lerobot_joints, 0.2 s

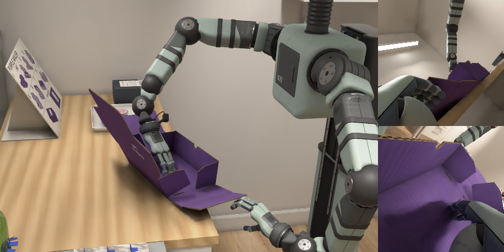R joints 98 20 38 79 10 -40 -124, 474 -87 805, 1 0 -100, -36 93 0, 81, tips 12 -26 94, 18 104 95, 3 105 96, -11 105 93. L joints 22 62 70 90 -71 -43 -117, 294 198 791, 49 -72 -49, -29 40 -87, 55, tips 13 -5 105, 17 -73 105, 4 -73 105, -11 -74 102. Torso joints 743. Base. Camera 701 1270 1530, -21 -90 -39, -98 21 3
{"right_j1.pos": 97.7, "right_j2.pos": 20.2, "right_j3.pos": 38.0, "right_j4.pos": 79.0, "right_j5.pos": 10.4, "right_j6.pos": -40.2, "right_j7.pos": -123.5, "right_grip.pos": 100, "right_thumb_x.pos": 12.5, "right_thumb_y.pos": -25.9, "right_thumb_z.pos": 93.7, "right_index_x.pos": 17.5, "right_index_y.pos": 104.2, "right_index_z.pos": 94.5, "right_middle_x.pos": 3.2, "right_middle_y.pos": 104.7, "right_middle_z.pos": 95.7, "right_ring_x.pos": -10.7, "right_ring_y.pos": 105.4, "right_ring_z.pos": 92.6, "left_j1.pos": 22.0, "left_j2.pos": 62.3, "left_j3.pos": 69.8, "left_j4.pos": 89.8, "left_j5.pos": -71.5, "left_j6.pos": -43.1, "left_j7.pos": -117.2, "left_grip.pos": 68, "left_thumb_x.pos": 12.7, "left_thumb_y.pos": -5.3, "left_thumb_z.pos": 104.7, "left_index_x.pos": 17.4, "left_index_y.pos": -72.6, "left_index_z.pos": 105.3, "left_middle_x.pos": 3.7, "left_middle_y.pos": -72.7, "left_middle_z.pos": 105.2, "left_ring_x.pos": -10.6, "left_ring_y.pos": -73.9, "left_ring_z.pos": 102.1, "t1.pos": 742.5, "forward.pos": 0.0, "left.pos": 0.0, "turn_left.pos": 0.0}

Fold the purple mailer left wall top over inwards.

{"right_j1.pos": 97.4, "right_j2.pos": 18.4, "right_j3.pos": 37.1, "right_j4.pos": 78.5, "right_j5.pos": 12.1, "right_j6.pos": -37.9, "right_j7.pos": -122.7, "right_grip.pos": 100, "right_thumb_x.pos": 12.4, "right_thumb_y.pos": -25.9, "right_thumb_z.pos": 93.6, "right_index_x.pos": 17.1, "right_index_y.pos": 103.5, "right_index_z.pos": 95.0, "right_middle_x.pos": 1.2, "right_middle_y.pos": 89.7, "right_middle_z.pos": 102.7, "right_ring_x.pos": -10.6, "right_ring_y.pos": 105.3, "right_ring_z.pos": 92.7, "left_j1.pos": 33.8, "left_j2.pos": 70.8, "left_j3.pos": 64.3, "left_j4.pos": 104.4, "left_j5.pos": -60.2, "left_j6.pos": -40.7, "left_j7.pos": -124.2, "left_grip.pos": 68, "left_thumb_x.pos": 13.0, "left_thumb_y.pos": -4.7, "left_thumb_z.pos": 104.6, "left_index_x.pos": 17.4, "left_index_y.pos": -72.8, "left_index_z.pos": 105.3, "left_middle_x.pos": 2.7, "left_middle_y.pos": -73.7, "left_middle_z.pos": 105.2, "left_ring_x.pos": -10.5, "left_ring_y.pos": -74.1, "left_ring_z.pos": 102.1, "t1.pos": 741.7, "forward.pos": 0.2, "left.pos": 0.0, "turn_left.pos": 0.0}
